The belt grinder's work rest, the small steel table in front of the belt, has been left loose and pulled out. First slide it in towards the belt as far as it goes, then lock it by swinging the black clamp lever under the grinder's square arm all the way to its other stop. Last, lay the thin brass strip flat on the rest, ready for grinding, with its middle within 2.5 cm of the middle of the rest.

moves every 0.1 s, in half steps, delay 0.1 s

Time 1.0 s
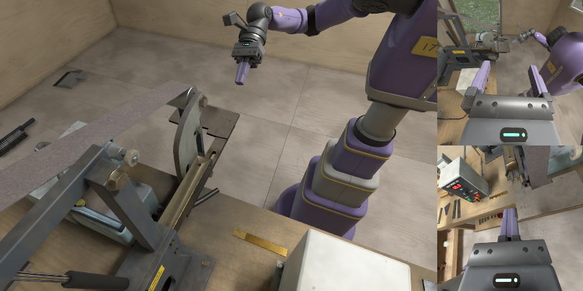C551 R509597376468554422417524550000e570586442 L615525297417515553554504584068e678554308

R483554535533514500500
R483548532531514499500
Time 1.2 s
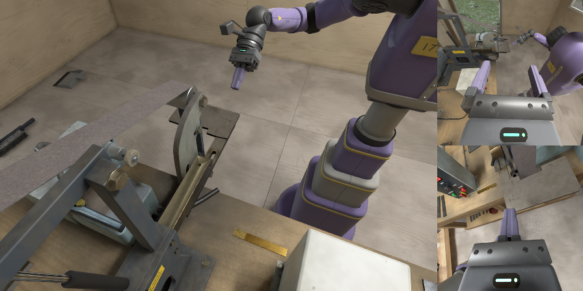C551 R507603380464563431420517557000e570585443 L615525297417515553554504584068e678554308

R486540529531514499500
R489534526531514499500
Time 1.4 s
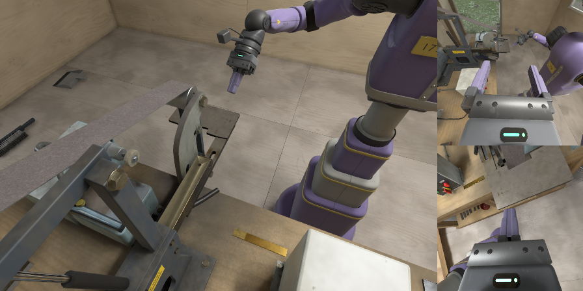C551 R505608383461571441423511563000e568584443 L615525297417515553554504584068e678554308

R493524519527512500500
R496514514520510501500
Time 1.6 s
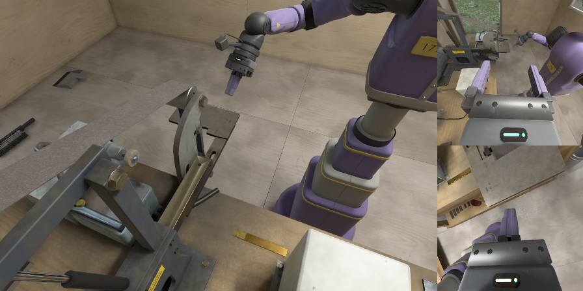C551 R504611385459577451426504568000e567583443 L615525297417515553554504584068e678554308

R498506507511506501500
hold
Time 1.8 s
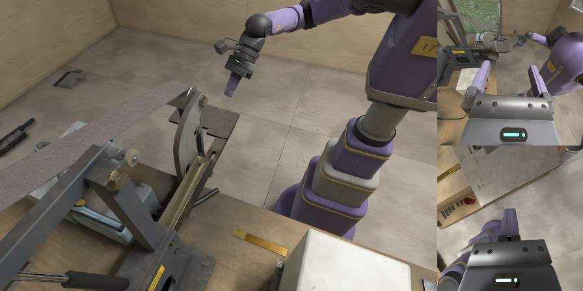C551 R503612386457579456428500570000e566582443 L615525297417515553554504584068e678554308

R501498501
R503498503500500500500
hold
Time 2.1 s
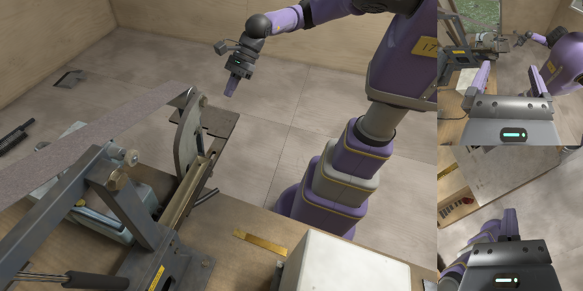C551 R503612386457579456428500570000e566582443 L615525297417515553554504584068e678554308

R499508496
R496524487
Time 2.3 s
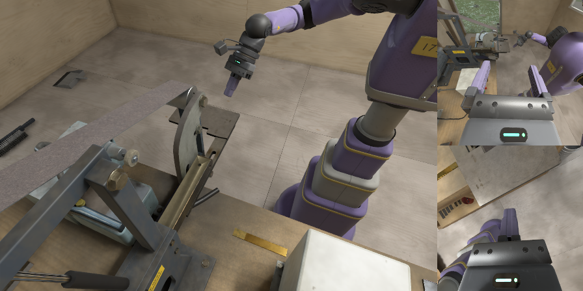C551 R503613386458579456428500570000e565583443 L615525297417515553554504584068e678554308

R494530481
R493526477
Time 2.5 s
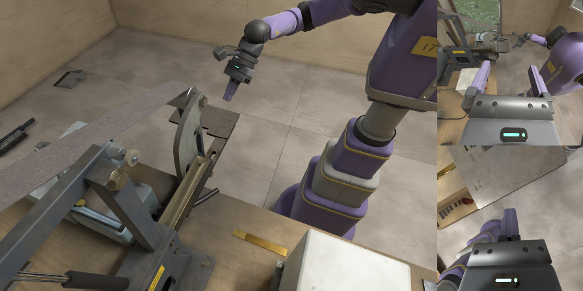C551 R502617384457579456428500570000e564584441 L615525297417515553554504584068e678554308

R491516476
R490506477 L503498503
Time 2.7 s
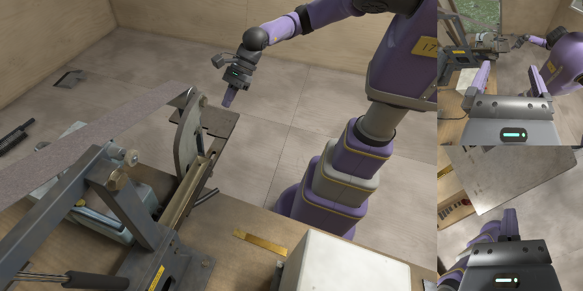C551 R501619381457579456428500570000e562586439 L615525297417515553554504584068e678554308

R490500477
R489498473
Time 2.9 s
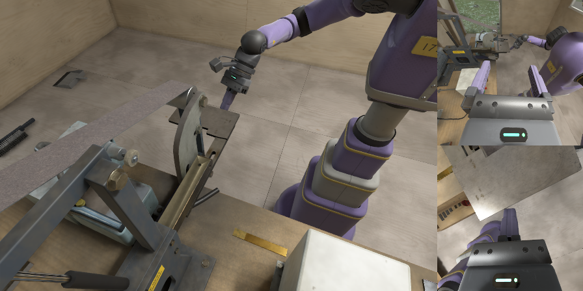C551 R500619379458579457428500570000e560586438 L616525298417515553555504584068e678554308

R486498467
R486498467
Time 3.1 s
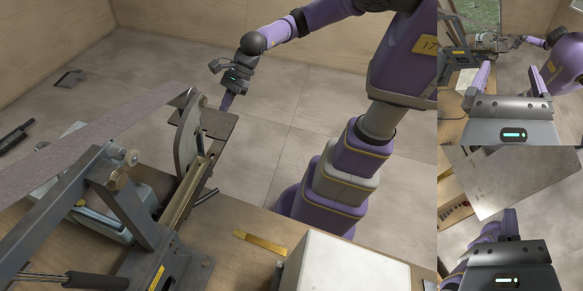C551 R499619377458580457428500570000e558586436 L616525299417515553554504584068e678554308

R490498474
hold
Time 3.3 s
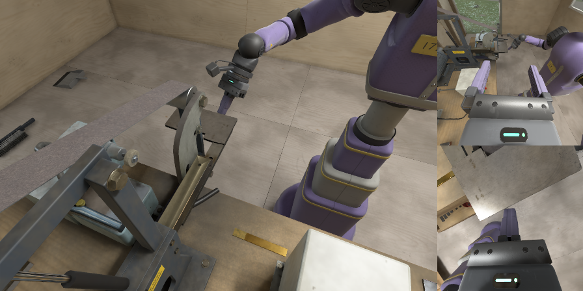C551 R498619374458580457428500570000e557586435 L615525298417515553554504584068e678554308

R497498494
hold
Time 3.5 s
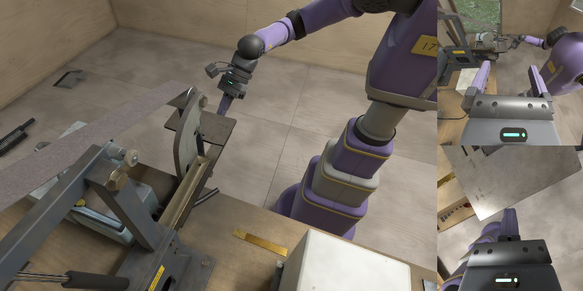C551 R498619374458580457428500570000e556586435 L615525298417515553554504584068e678554308

hold
R498498491
R495498486
